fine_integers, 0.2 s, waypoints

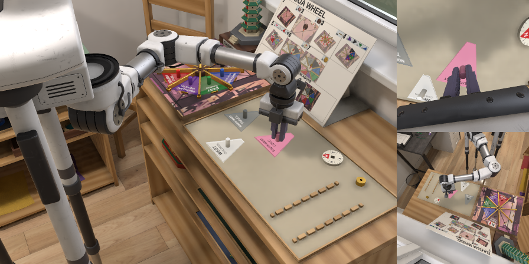R 719 34 60, -1 0 -100, 67 -74 -1, 13. Base. Camera 243 -871 939, 19 74 -65, 96 -29 -4
71858,3356,6005,-29291,-11220,88,1272,0,0,0

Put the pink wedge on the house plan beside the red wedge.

70763,6779,9215,-29502,-10634,95,0,-15,3,0
